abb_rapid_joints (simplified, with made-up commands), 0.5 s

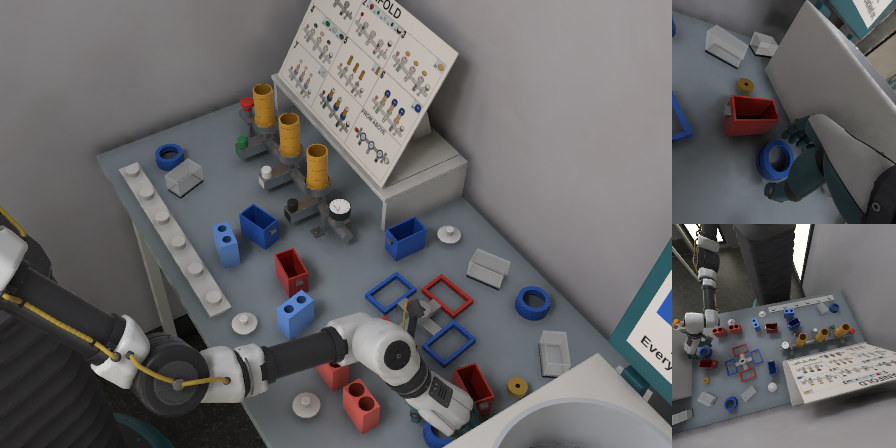R joints 19 39 52 5 -56 61, 419 -670 32, 0 0 -100, 33 -94 0, 72, tips 15 3 124, 21 90 125, 4 90 125, -12 91 122, -27 89 109. Torso joints 424. Base. Camera -158 -914 1186, 52 42 -74, 63 -77 0
MoveAbsJ [19.2,38.9,51.7,4.8,-55.8,60.7], v10, fine, tool0;
g_MoveTo 72.0;
Set_thumb [15.1,3.1,124.3];
Set_index [21.3,89.9,125.3];
Set_middle [3.6,90.2,125.0];
Set_ring [-12.3,90.5,121.9];
Set_little [-27.0,88.8,109.2];
Set_torso [423.7];
Set_base [0.0,0.0,0.0];

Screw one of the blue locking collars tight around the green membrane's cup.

MoveAbsJ [20.0,38.3,49.8,4.2,-54.5,60.5], v20, fine, tool0;
g_MoveTo 65.3;
Set_thumb [15.1,9.1,124.3];
Set_index [21.3,84.9,125.3];
Set_middle [3.6,85.2,125.0];
Set_ring [-12.3,86.5,121.9];
Set_little [-27.0,85.8,109.3];
